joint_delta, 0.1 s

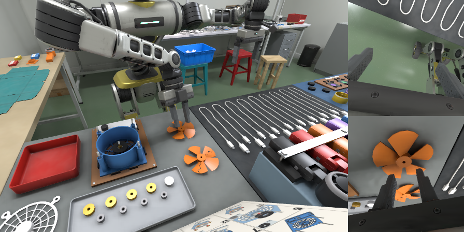R joints 99 14 -116 118 -119 71 108, 393 -13 848, 42 3 -91, -8 100 0, 35. L joints 124 100 -107 132 -83 106 -146, 266 381 972, 0 0 -100, 0 -100 0, 110. Torso joints 368. Base. Camera 789 -259 1223, -70 38 -60, 47 88 0

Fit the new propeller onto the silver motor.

R497499498499497499501500 B500500500
